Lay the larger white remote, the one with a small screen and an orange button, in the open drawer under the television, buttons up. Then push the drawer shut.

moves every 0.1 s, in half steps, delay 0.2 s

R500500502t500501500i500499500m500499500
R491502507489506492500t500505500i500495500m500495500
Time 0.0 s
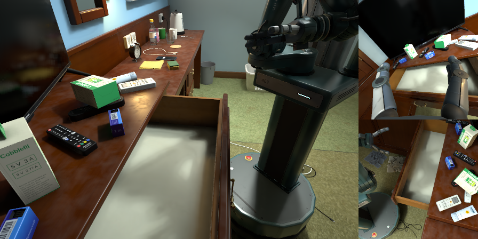C533 R549528383401507486489539591106t500437622i510562623m490562623e579487427

R478506513470514476500
R462512520450524465500t500504501i500497501m500497501
R451518523435534457500t500516504i500488503m500488503
R443518525425542458500t500505502i500496501m500496501
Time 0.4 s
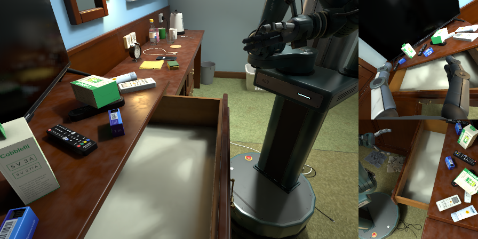C533 R545530385402517491501553585102t500441623i510558624m490558624e577487429

R439518527422546465500t500512502i500490502m500490502
R440516529422548475500t500493497i500505498m500505498
R440516529422548481500t500492497i500506498m500506498
R440516529425548487500
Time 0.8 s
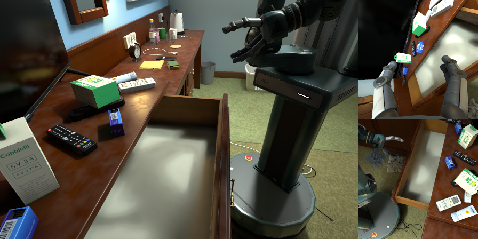C533 R533535390410543505542583537084t500452626i510550626m490550626e572487438

R440514531426548491500
R440512531426546495500
R442512531427546497500
R444512532427546497500
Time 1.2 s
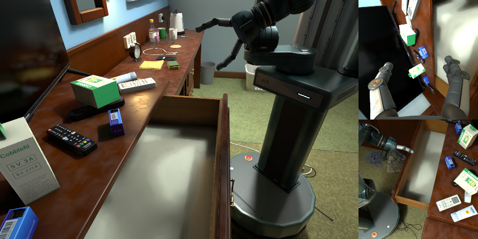C533 R519538396417555508551581470099t500443623i510556624m490556624e571487445

R444512534427546497500
R447510536425546497500
R449510536424546495500
R451510536424546495500
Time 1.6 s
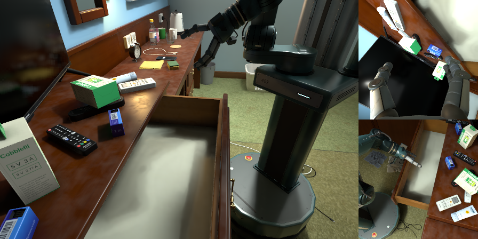C533 R507541403421561505532547418100t500442622i510557624m490557624e572487450

R453510537424546495500
R455512539422546493500
R455512539422546491500
R457514539424546489500
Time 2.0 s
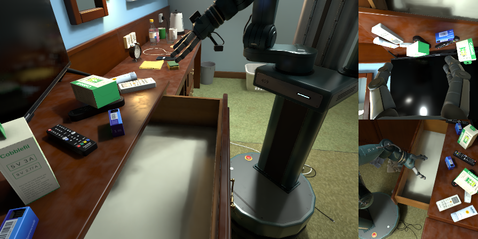C533 R496544411423564496499492400100t500442622i510557624m490557624e573487455

R457514539423546487500
R459516538423548485500
R459520538425548485500e477504511
R459522538427548483500
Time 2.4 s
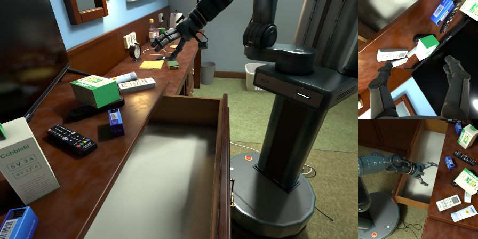C533 R486547419426565484463441428100t500442622i510557624m490557624e572487457

R461524538427550483500
R459526536429550482500
R461528536430550480500
R461530538430550478500
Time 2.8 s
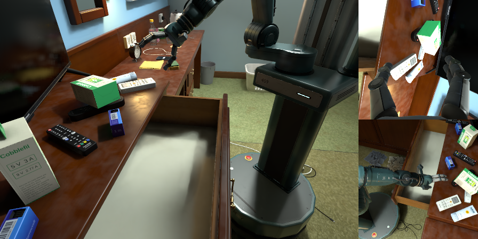C533 R477553428427564476437423488100t500442622i510557624m490557624e566488459

R461532538432548478500
R461534538432548476500
R463536536434548475500
R465534536438546477500
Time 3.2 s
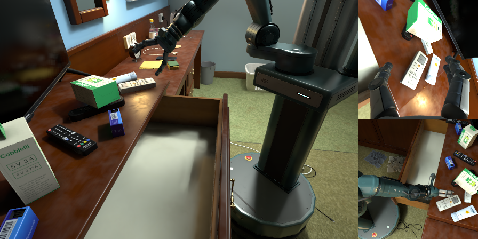C533 R468560436427562470433444549100t500442622i510557624m490557624e557491461

R468532531442542480500
R476526526453536483500
R483518521466526487500
R492510511479516493500
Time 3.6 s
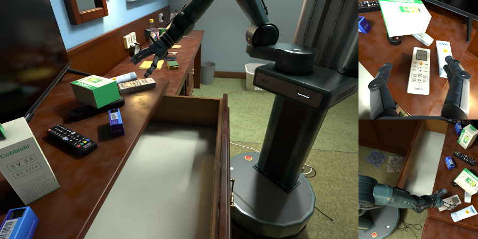C533 R460568443427559467450486585100t500442622i510557624m490557624e547496464

R499504504
hold
R502498500500500500500
hold
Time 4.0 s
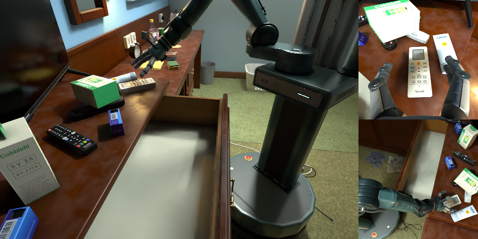C533 R458570445426559466458500591100t500442622i510557624m490557624e543499465

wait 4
R504496497
hold
hold
R502500500t500501500
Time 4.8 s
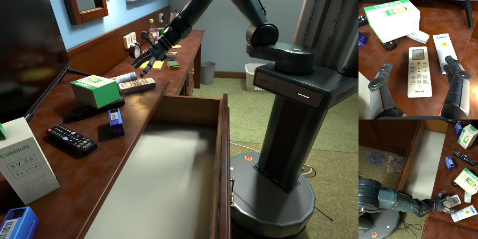C533 R458570445426559466458500591100t500442622i510557624m490557624e543499465

R498508498502500498500t500510500i500492500m500492500
R492520497503500495500t500513500i500489500m500489500
R487532496505500491500i500490500m500490500
R485540494505500491500t500506499i500490499m500490499
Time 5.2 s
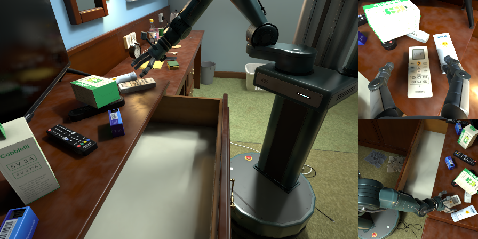C533 R458571445427560466458500591091t500448623i510552624m490552624e543499465

R487542494503500492500t500504500i500489500m500489500
R491538495503500493500t500504500i500489500m500489500
R493528497503500495500t500506500i500495500m500495500
R497520496t500507500i500495500m500495500
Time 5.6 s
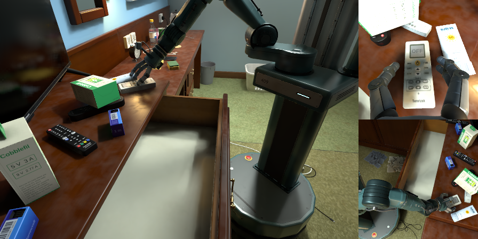C533 R454581444431565468458501591069t500456622i510540623m490540623e536503463

Rt500508500i500496500m500496500
R502500500t500501500i500496500m500496500
Rt500507500i500491499m500491499
Rt500514498i500486498m500486498
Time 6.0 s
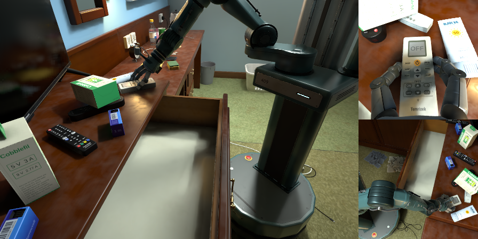C533 R453584444432567469458500591057t500462622i510534623m490534623e533506462

Rt500517498i500486498m500486498
Rt500520496i500484497m500484497
R504494499t500519497
R504478499t500517498i500486498m500486498
R504456497499498504500t500515498i500487498m500487498
R512436488497496507500t500514498i500488498m500488498
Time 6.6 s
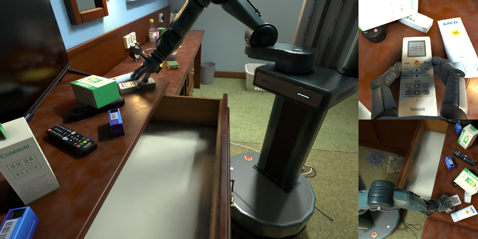C533 R453584444432567469458500591054t500463622i510531623m490531623e533506462

R527426476497492507500t500513498
R546442457497484505500i500489498m500489498
R562468438497478505500
R569488431499476504500
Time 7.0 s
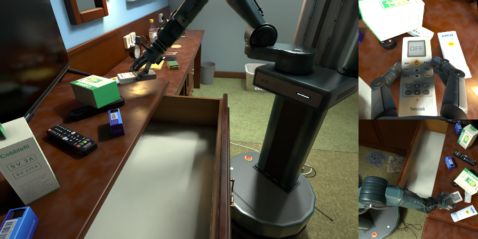C533 R456572441431564465455500589054t500463622i510531623m490531623e540499461

R572498427498476502500
R572500425498474500500e529490490
R572502425498474500500
R572502427498474502500
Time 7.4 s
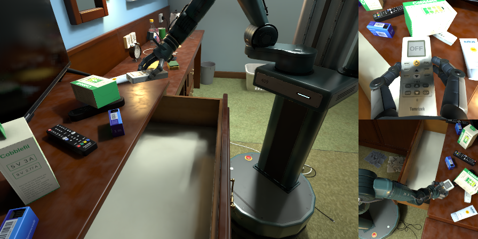C533 R470568426436561453441500581054t500463622i510531623m490531623e548494458

R572506425498474502500
R568514423498474500500
R561524422500474500500
R551538422502476500500
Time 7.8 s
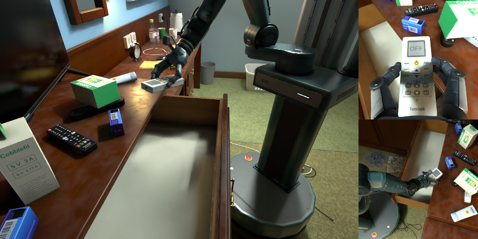C533 R485569410446560441426500568054t500463622i510531623m490531623e553492455

R541550423502478498500
R528562427502482498500
R516572433502484498500
R507580440504488497500
